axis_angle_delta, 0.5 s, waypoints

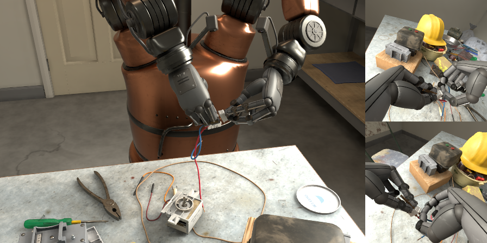R 516 -36 168, -21 49 -84, 97 -2 -25, 0, tips 15 33 91, 16 44 92, 5 37 56, -8 35 50. L 518 -6 178, -6 -88 -47, -97 -7 25, 0, tips 13 -34 104, 20 -43 106, 5 -43 105, -8 -36 48. Camera 1094 -199 519, -85 15 -51, 18 98 0

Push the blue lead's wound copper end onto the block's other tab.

right position: 0.0 0.0 0.0; thumb: 0.0 0.3 -0.1; index: 0.0 -0.3 -0.2; middle: 0.0 0.0 0.0; ring: 0.0 0.0 -0.1
left position: 0.0 0.0 0.0; thumb: 0.2 -0.8 -0.3; index: 0.0 0.1 -0.1; middle: 0.0 0.3 -0.2; ring: 0.0 0.0 0.0
